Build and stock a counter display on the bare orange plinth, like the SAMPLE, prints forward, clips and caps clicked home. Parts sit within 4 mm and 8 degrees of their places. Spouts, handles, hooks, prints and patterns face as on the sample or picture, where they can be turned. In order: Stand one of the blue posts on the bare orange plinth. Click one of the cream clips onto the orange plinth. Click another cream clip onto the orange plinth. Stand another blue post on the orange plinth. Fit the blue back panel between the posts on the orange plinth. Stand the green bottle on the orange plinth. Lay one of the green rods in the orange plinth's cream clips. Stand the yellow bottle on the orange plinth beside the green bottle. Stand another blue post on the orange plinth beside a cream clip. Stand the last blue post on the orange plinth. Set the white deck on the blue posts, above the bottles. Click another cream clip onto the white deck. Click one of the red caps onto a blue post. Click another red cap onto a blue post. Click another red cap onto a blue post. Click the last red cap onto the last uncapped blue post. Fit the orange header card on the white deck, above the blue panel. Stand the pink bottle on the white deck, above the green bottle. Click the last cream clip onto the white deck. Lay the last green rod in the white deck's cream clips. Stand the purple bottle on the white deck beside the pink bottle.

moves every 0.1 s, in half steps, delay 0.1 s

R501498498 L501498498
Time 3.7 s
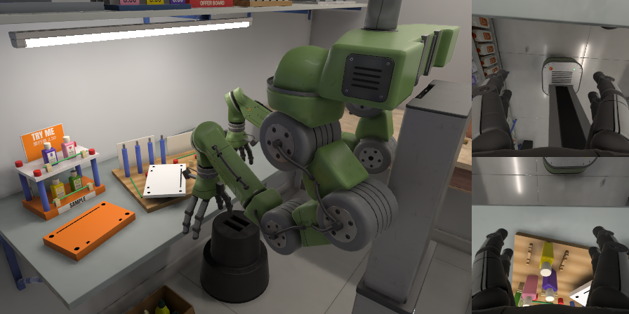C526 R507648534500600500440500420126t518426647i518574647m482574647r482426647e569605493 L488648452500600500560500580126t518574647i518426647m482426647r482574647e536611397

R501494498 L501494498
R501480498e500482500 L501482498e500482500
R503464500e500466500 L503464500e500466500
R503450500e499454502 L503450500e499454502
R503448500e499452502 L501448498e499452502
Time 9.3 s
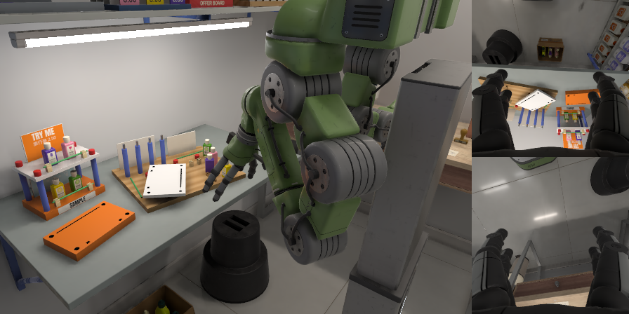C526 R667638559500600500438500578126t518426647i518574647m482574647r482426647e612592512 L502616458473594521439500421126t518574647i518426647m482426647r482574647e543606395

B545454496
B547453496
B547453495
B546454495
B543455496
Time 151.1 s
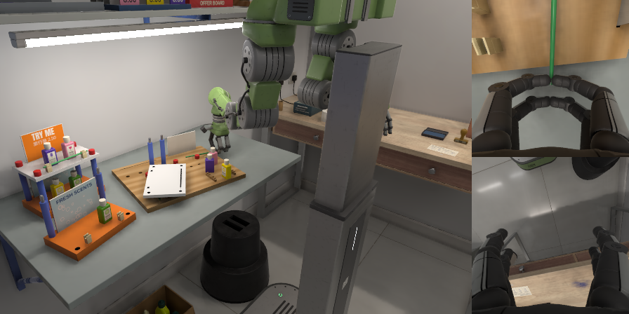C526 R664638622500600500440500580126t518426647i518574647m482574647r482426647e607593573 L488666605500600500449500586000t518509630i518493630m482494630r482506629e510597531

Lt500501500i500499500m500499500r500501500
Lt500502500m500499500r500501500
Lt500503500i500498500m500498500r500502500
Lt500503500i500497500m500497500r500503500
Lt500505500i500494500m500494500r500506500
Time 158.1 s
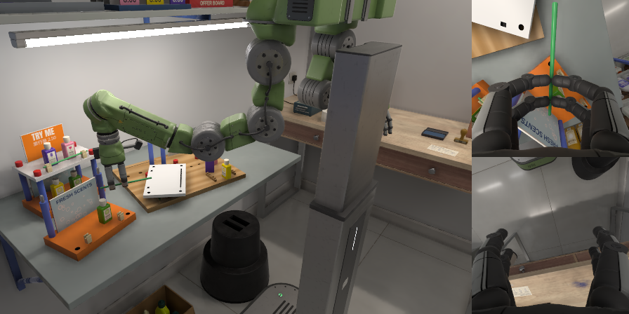C526 R664638621500600500440500580126t518426647i518574647m482574647r482426647e607593573 L415638471505600500553498415000t518509629i518493630m482492630r482509630e483601475

L470534407498430506500
L478546433498448506500
L485554456498466506500
L494556478498482503500
L499550492499492502500
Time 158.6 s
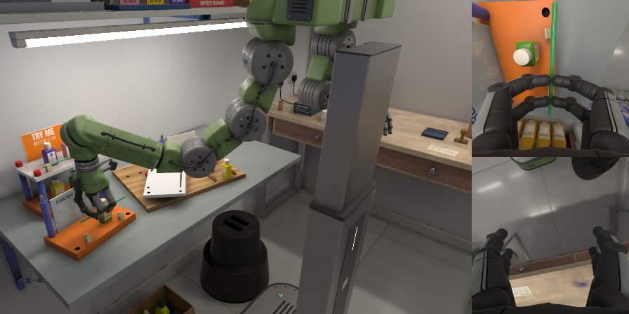C526 R664638621500600500440500580126t518426647i518574647m482574647r482426647e607593573 L408649451501600500587500451000t518509629i518493630m482492630r482509630e480608469

L501532498
hold
hold
hold
hold
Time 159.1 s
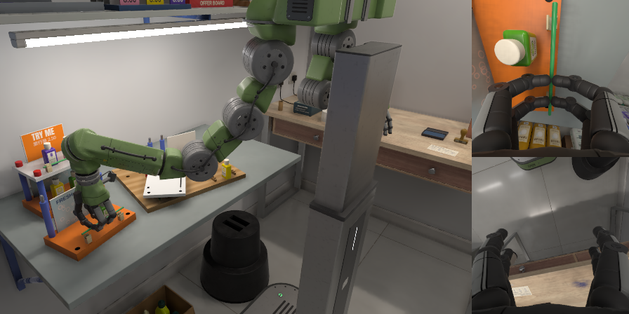C526 R664638621500600500440500580126t518426647i518574647m482574647r482426647e607593573 L408655451500600500588500453000t518509629i518493630m482492630r482509630e481610469

hold
L500498503t500499500i500503499m500505497r500495497
hold
L502498501
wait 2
L501504498
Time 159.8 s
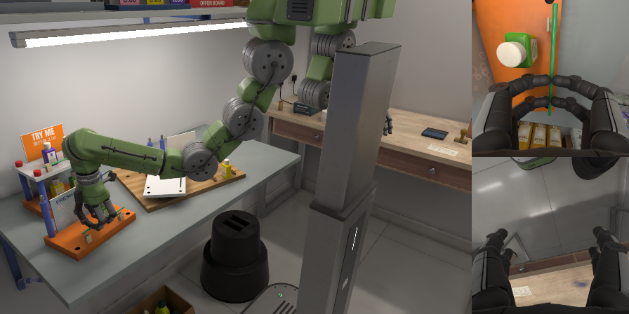C526 R664638621500600500440500580126t518426647i518574647m482574647r482426647e607593573 L408655451500600500588500453000t518509630i518493630m482492630r482509630e481610469

L500512500500498500500
L500516500
L501516498
L503514500
L503514500
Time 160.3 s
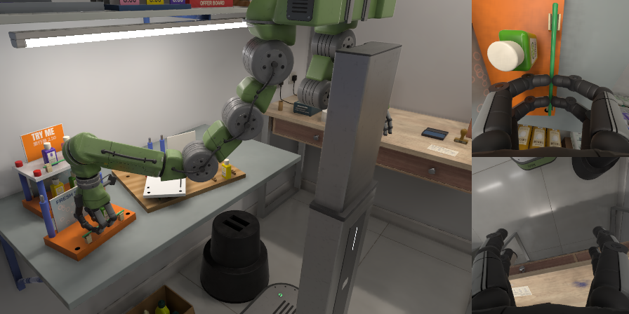C526 R664638621500600500440500580126t518426647i518574647m482574647r482426647e607593573 L408659451500600500589500454000t518509630i518493630m482492630r482509630e481610469

hold
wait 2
Li500502500m500502499r500497499
Lt500501500i500501500m500501500r500499500
Li500499500m500499500r500501500
Lt500502500i500498500m500498500r500502500
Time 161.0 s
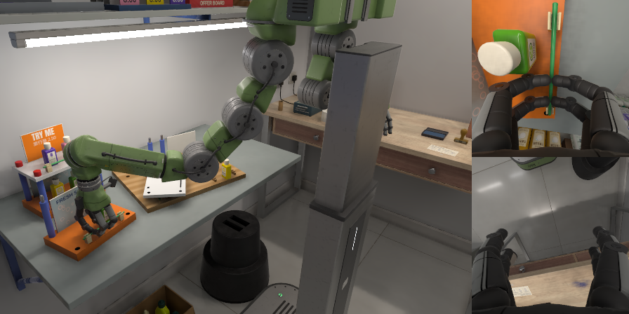C526 R664638621500600500440500580126t518426647i518574647m482574647r482426647e607593573 L408660451500600500589500454001t518509630i518493630m482492630r482509630e481611469

Lt500503500i500497500m500497500r500503500
Lt500503500i500496500m500496500r500504500
Lt500504500i500494500m500494500r500505500
hold
Li500496500
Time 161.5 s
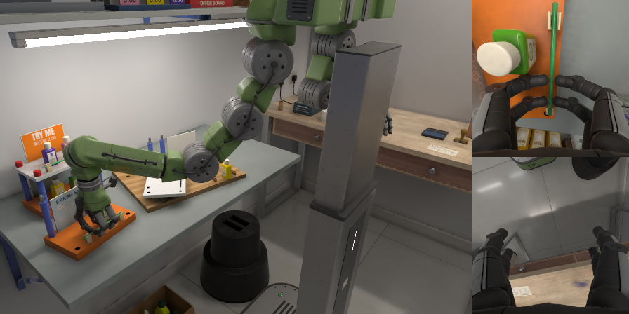C526 R664638621500600500440500580126t518426647i518574647m482574647r482426647e607593573 L408660451500600500589500454010t518514630i518488630m482487630r482513630e481611469

hold
hold
hold
L501486498
L501474498
L501480498
